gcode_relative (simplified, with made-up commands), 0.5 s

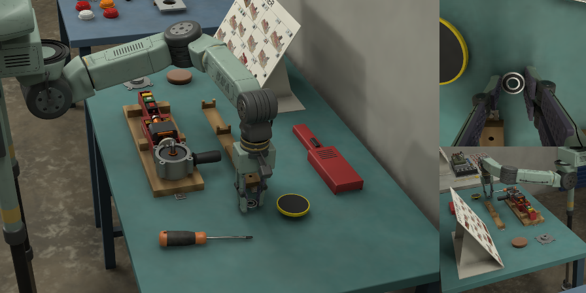R 637 -360 28, 0 0 -100, -100 1 0, 30. Base. Camera 178 -1494 974, 26 79 -55, 95 -30 3

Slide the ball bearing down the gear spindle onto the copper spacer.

G91 G1 X-50.2 Y54.9 Z72.0 A0.0 B0.0 C0.0 S18.1
